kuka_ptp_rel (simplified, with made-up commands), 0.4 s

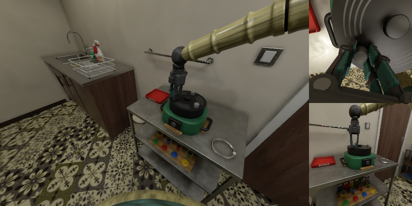R joints 143 19 42 103 138 64 108, 697 -40 178, 0 -1 -100, -84 -54 0, 26. Torso joints 465. Camera 136 12 528, 79 11 -60, 14 -99 0

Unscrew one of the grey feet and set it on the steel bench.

PTP_REL {A1 -6.33, A2 5.31, A3 9.21, A4 0.03, A5 -8.33, A6 6.15, A7 -42.93}
GRIP(0.1)
SET_torso({t1 1.3})
